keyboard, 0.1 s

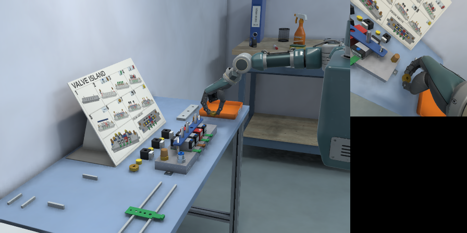R 144 485 1397, -1 100 -1, -95 -1 32, 21, tips 15 28 124, 23 63 125, 6 65 125, -10 43 56, -22 41 51. Base. Camera 556, 0 34 94, 100 1 0

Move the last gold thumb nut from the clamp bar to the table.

> d4 f12 w5 x15
